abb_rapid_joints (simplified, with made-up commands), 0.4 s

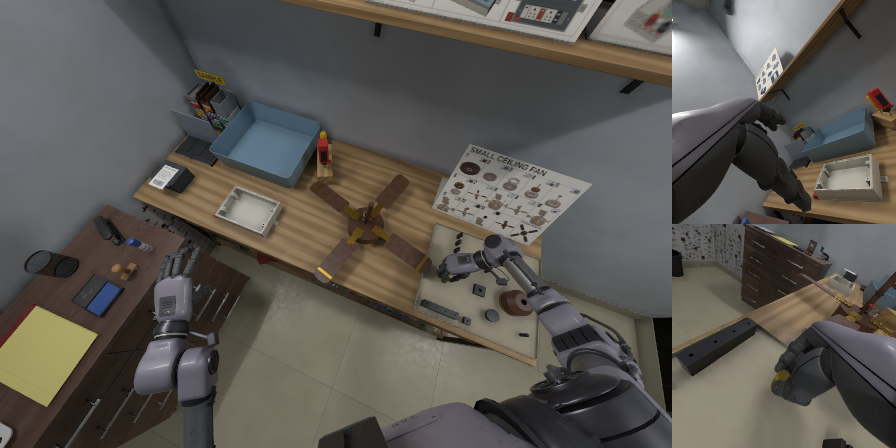R joints -15 47 76 92 -74 -85, 232 -472 45, -24 11 -96, 43 90 0, 13, tips 15 31 124, 21 57 126, 5 61 125, -11 54 122, -30 55 110. L joints -25 17 131 12 -23 4, 448 280 328, 70 -12 -71, -70 12 -71, 96, tips 15 12 123, 26 -105 124, 5 -106 125, -16 -106 122, -40 -102 103. Torso joints 625. Base. Head -18 66. Camera 217 -18 915, 39 -13 -91, -31 -95 0
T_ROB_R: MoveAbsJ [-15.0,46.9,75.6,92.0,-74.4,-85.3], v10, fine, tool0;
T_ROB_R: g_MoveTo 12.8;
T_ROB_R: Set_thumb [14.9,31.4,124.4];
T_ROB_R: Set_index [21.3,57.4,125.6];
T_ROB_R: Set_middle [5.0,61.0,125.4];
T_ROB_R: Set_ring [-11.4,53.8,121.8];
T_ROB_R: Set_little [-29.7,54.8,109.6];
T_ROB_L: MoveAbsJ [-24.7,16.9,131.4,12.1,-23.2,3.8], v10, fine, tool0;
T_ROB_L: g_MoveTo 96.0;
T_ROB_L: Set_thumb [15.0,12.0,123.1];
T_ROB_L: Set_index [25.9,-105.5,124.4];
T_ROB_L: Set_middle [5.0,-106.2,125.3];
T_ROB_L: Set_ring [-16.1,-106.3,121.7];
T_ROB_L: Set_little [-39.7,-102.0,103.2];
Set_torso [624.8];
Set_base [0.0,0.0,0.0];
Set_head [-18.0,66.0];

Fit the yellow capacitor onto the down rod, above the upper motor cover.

T_ROB_R: MoveAbsJ [-21.3,55.7,88.4,97.0,-69.0,-76.3], v150, fine, tool0;
T_ROB_R: g_MoveTo 0.0;
T_ROB_R: Set_thumb [15.7,38.7,122.8];
T_ROB_R: Set_index [21.3,53.5,123.8];
T_ROB_R: Set_middle [5.0,57.8,124.3];
T_ROB_R: Set_ring [-11.8,53.6,121.9];
T_ROB_R: Set_little [-29.9,55.6,109.6];
T_ROB_L: MoveAbsJ [-24.7,17.0,131.4,12.1,-23.2,3.8], v10, fine, tool0;
T_ROB_L: Set_thumb [15.0,11.9,123.1];
T_ROB_L: Set_index [25.9,-105.4,124.4];
Set_base [-0.1,0.0,0.0];
Set_head [-17.9,66.0];
